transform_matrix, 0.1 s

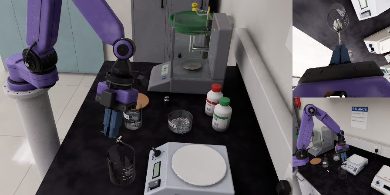R 360 -262 209, -16 -32 -93, 90 -44 0, 7. Camera 515 -806 686, -9 83 -56, 99 11 -1
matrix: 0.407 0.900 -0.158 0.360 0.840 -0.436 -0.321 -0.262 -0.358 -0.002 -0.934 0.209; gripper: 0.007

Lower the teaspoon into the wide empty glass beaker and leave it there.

matrix: 0.407 0.900 -0.159 0.360 0.840 -0.437 -0.322 -0.261 -0.358 -0.002 -0.934 0.209; gripper: 0.000
